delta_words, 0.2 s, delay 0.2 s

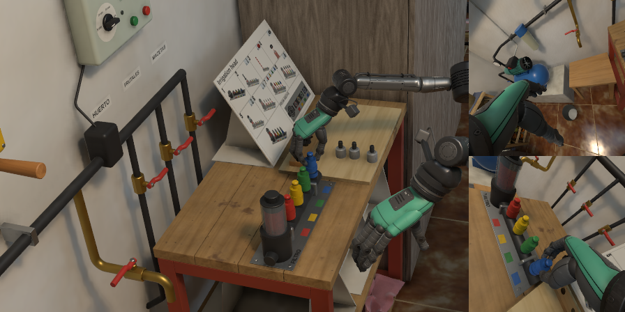R 77 1113 1688, -2 100 0, -97 -2 -25, 20, tips 13 29 124, 24 65 125, 6 64 125, -10 41 63, -21 40 56. L 177 895 1040, 1 100 0, 99 0 15, 96, tips 15 12 123, 21 -106 124, 4 -106 125, -13 -107 122, -28 -104 102. Base. Camera 1970, -6 54 84, 99 11 0

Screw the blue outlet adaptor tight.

R up 1 near 2 tipnear 1 cw 53 close 15t504519494i498489497m500491497r500500496l500500498 L near 1 B500500500
